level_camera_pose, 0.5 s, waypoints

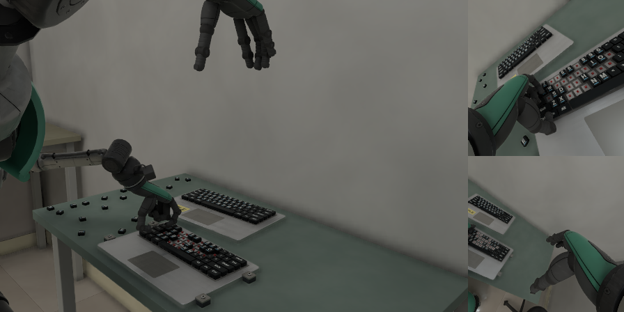R -9 47 745, 0 100 0, 72 0 69, 96, tips 15 -12 123, 21 106 124, 4 106 125, -13 107 122, -28 104 102. L -175 477 1027, 0 99 -13, -71 -9 -70, 28, tips 16 -17 107, 16 -77 108, 6 -43 74, -10 -41 65, -22 -39 59. Base. Camera 500, 1 26 96, 100 -2 0
R498512436500600500572500569096t500500500i500500500m500500500r500500500l500500500 L456619507500599487429491430028t500500500i500500500m500500500r500500500l500500500 B500500500

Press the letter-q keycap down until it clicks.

L455625506500598481430486430029i500499501m500500499
